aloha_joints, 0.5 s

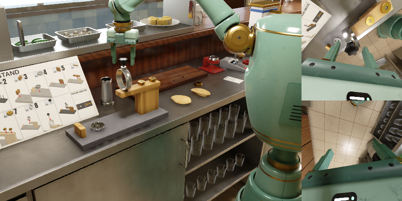R joints 4 137 5 126 154 -78 63, 335 -340 1183, 0 0 -100, 22 98 0, 110. L joints 164 37 64 94 17 78 -157, -47 664 1178, 0 0 -100, -5 -100 0, 62. Torso joints 380. Base. Camera -1147 356 1557, 89 16 -43, 18 -98 1
[2.859, 0.648, 1.124, 1.645, 0.290, 1.360, -2.748, 0.56, 0.063, 2.395, 0.079, 2.191, 2.692, -1.365, 1.107, 1.00, 0.380, 0.000, 0.000, 0.000]

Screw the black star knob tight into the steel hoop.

[2.542, 0.772, 1.063, 1.646, 0.501, 1.630, -1.965, 0.56, 0.059, 2.395, 0.081, 2.190, 2.690, -1.363, 1.107, 1.00, 0.380, 0.000, 0.000, 0.000]
